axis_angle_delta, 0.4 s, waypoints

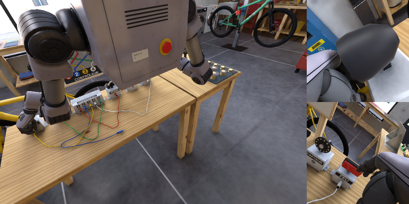R 399 -330 214, 0 2 -100, 100 0 0, 96, tips 15 -12 123, 26 106 124, 5 106 125, -16 106 122, -40 102 103. L 482 531 49, 2 -1 -100, 11 -99 1, 7, tips 14 -36 125, 21 -57 126, 5 -57 125, -12 -43 56, -28 -40 51. Base. Camera -423 219 672, 66 -41 -63, -58 -81 -7

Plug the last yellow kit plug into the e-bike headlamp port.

right position: 0.1 0.0 0.0; thumb: 0.0 0.0 0.0; index: 0.0 0.0 0.0; middle: 0.0 0.0 0.0; ring: 0.0 0.0 0.0; little: 0.0 0.0 0.0
left position: 0.8 -0.1 0.1; rotation: 0.51 -0.86 0.00 0.7; gripper: 0.0; thumb: 0.3 -1.8 -0.6; index: -0.1 1.0 -0.4; middle: 0.0 0.8 -0.3; ring: 0.0 0.0 0.0; little: 0.0 0.1 0.0
base: 0.0 0.0 0.0
